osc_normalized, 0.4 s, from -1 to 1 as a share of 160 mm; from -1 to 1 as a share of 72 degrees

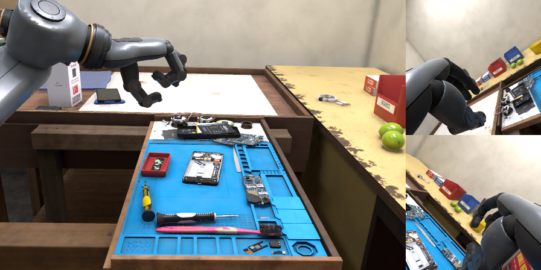R 655 -158 188, 52 3 -85, 85 3 52, 14, tips 17 25 108, 26 67 109, 6 44 75, -13 40 66. L 540 214 204, 63 -10 -77, -76 13 -64, 30, tips 16 -23 123, 26 -70 125, 6 -70 125, -13 -40 66. Camera 451 -746 353, 39 85 -36, 91 -40 3

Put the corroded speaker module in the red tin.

[-0.003, -0.047, 0.060, -0.010, -0.035, 0.039, 0.71, 0.000, 0.000, 0.000, 0.000, 0.000, 0.000, 0.000, 0.000, 0.000, 0.000, 0.000, 0.000, 0.000, 0.000, 0.000, 0.000, 0.000, 0.000, 0.35, 0.000, 0.000, 0.000, 0.000, 0.000, 0.000, 0.000, 0.000, 0.000, 0.000, 0.000, 0.000]
